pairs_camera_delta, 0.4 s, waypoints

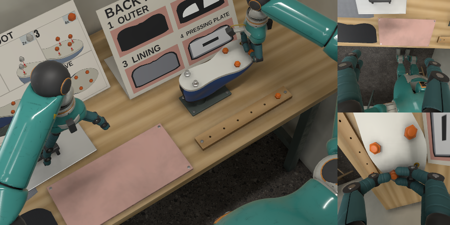R 241 -174 1558, 3 52 85, -23 -83 51, 7, tips 0 -14 129, 12 11 131, -12 10 132. L -207 62 1177, 4 52 85, 86 -46 24, 126, tips 0 75 145, 12 -74 147, -12 -74 147. Base. Camera 1386, -4 -52 -85

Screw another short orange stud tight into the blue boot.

R: position x=-1 y=-1 z=+0 rotation rx=+1.9 ry=+26.6 rz=+43.7 grip=-7 thumb thumb_x=+0 thumb_y=+5 thumb_z=-2 index index_x=+0 index_y=-5 index_z=-2 middle middle_x=+0 middle_y=-6 middle_z=-4 | L: position x=+0 y=+0 z=+0
